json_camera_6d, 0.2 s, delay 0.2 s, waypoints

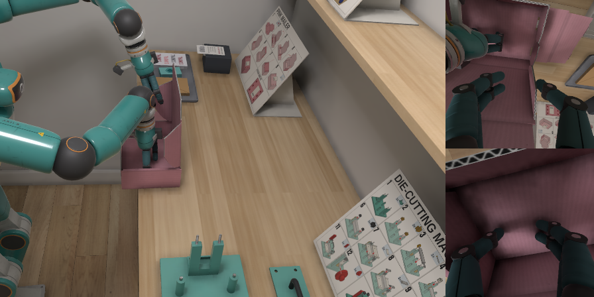R -217 47 1324, 0 76 65, -3 -65 76, 52, tips 0 -35 145, 12 35 147, -12 34 146. L -201 -158 1308, 20 72 66, -25 -61 75, 51, tips 0 35 146, 12 -33 146, -12 -32 146. Base. Camera 1723, 13 -78 -62
{"right": {"position": [-0.217, 0.047, 1.324], "rotation": [-1.000, 0.019, -0.021, -0.028, -0.648, 0.761], "gripper": 0.052, "thumb": [0.000, -0.035, 0.145], "index": [0.012, 0.035, 0.147], "middle": [-0.012, 0.034, 0.146]}, "left": {"position": [-0.201, -0.158, 1.308], "rotation": [-0.946, 0.319, -0.060, -0.254, -0.612, 0.749], "gripper": 0.051, "thumb": [0.000, 0.035, 0.146], "index": [0.012, -0.033, 0.146], "middle": [-0.012, -0.032, 0.146]}, "base": [0.000, 0.000, 0.000]}

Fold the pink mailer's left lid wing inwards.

{"right": {"position": [-0.220, 0.058, 1.333], "rotation": [-0.999, 0.026, -0.025, -0.036, -0.639, 0.768], "gripper": 0.057, "thumb": [0.000, -0.034, 0.146], "index": [0.012, 0.045, 0.149], "middle": [-0.012, 0.034, 0.146]}, "left": {"position": [-0.232, -0.156, 1.315], "rotation": [-0.947, 0.315, -0.061, -0.252, -0.611, 0.751], "gripper": 0.052, "thumb": [0.000, 0.035, 0.146], "index": [0.012, -0.035, 0.146], "middle": [-0.012, -0.035, 0.147]}, "base": [0.000, 0.000, 0.000]}
